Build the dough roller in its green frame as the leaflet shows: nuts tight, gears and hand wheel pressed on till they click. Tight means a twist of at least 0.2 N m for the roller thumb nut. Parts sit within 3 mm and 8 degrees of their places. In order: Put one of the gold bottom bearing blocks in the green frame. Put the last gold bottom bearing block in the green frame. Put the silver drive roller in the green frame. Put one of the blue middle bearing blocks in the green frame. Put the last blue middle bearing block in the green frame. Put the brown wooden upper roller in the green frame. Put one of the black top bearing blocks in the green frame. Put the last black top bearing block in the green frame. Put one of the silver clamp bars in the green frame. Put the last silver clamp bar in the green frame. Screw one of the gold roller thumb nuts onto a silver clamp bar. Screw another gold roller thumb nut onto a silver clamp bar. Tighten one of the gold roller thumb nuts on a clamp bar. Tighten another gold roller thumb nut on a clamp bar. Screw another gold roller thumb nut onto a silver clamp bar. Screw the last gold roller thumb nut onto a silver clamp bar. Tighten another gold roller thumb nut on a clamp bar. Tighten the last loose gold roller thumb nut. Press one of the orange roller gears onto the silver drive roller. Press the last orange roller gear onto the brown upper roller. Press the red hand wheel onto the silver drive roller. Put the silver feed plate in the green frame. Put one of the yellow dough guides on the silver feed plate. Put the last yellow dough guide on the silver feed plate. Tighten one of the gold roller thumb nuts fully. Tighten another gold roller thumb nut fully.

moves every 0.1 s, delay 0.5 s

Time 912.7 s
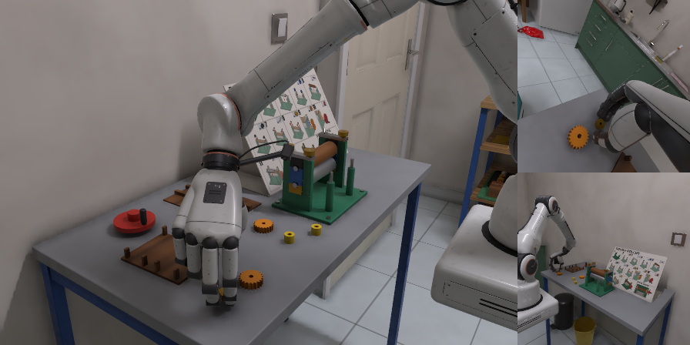C522 R488619412500600500489500401028t522541677i533591679m509591678r486558594l470555585e569494437

Rt501509498i499496498m500497498r500500498l500500499
Rt502516495i499494497m500494497r500500496l501500496
Rt502520494i498491497m500492496r500500496l501501496
Rr500500496l501501496
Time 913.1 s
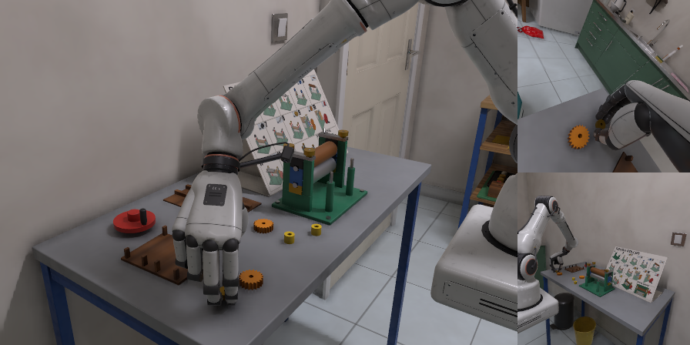C522 R488619412500600500489500401017t521545677i534583679m509585679r486558594l470555585e570494437

R502498501i498489497m499491496r500500496l501501496
R503491502r500501496
R504482506500501500500r500501496l500501497
R510477519500504500500i498490496r500501496l500501497
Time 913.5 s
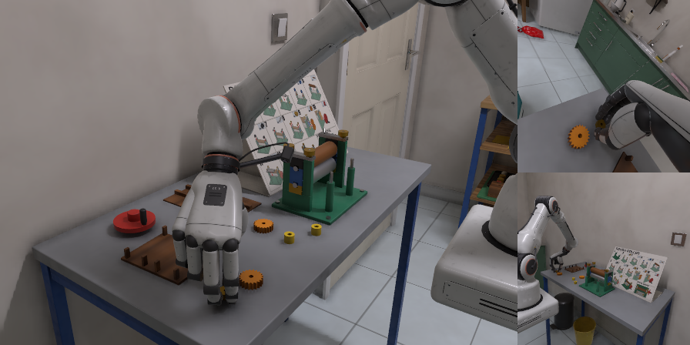C522 R488619412500600500489500401015t522547676i534583678m509584678r486558591l470556582e570494437

R516476533500506499500
R519475541500508499500r500501496l500501497
R520475544500508499500
R521475543500508499500
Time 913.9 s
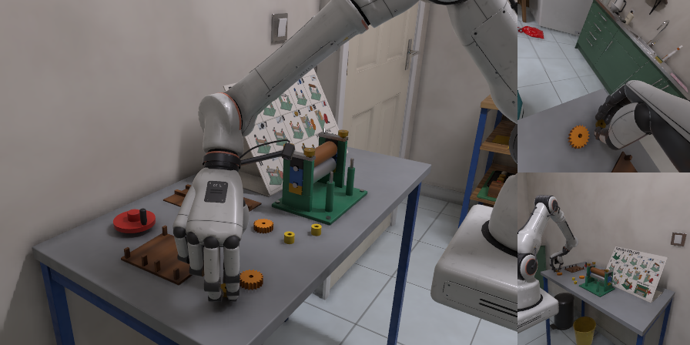C522 R488616413500600500488500401014t521548676i534582679m508584677r486558585l470557577e572492437

R521475543501508498500r499502498l500501499
R520475543501508498500
R520475544501508498500
R521475544501508498500
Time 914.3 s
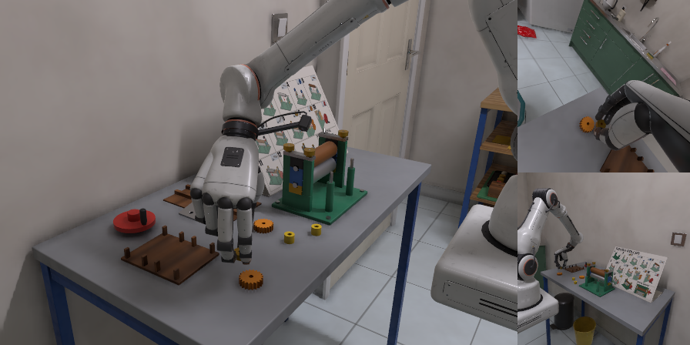C522 R496605429499600499477499403014t521548676i534582678m508584677r486559581l469559573e583485442

R521475545501508498500
R521475544501508498500
R520475544501508498500
R521477545501508498500
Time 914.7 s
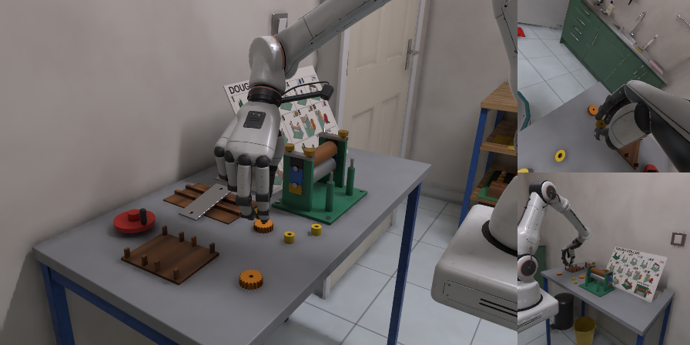C522 R504595447500600499465499406014t521548676i534582678m508584677r485561579l469560572e594480445

R521479546501508498500
R521482546501508499500
R522485547501508499500
R523489548501507499500
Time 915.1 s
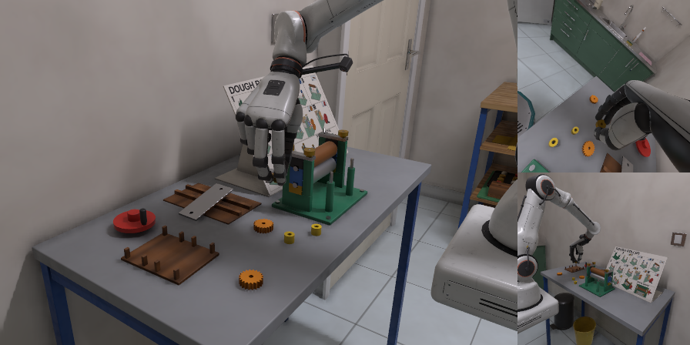C522 R513584466501600499454500411014t521548676i534582678m508584677r485561579l469560572e602478447

R522492548501507499500
R522495549501508499500
R523497549501508499500
R523498549502508499500
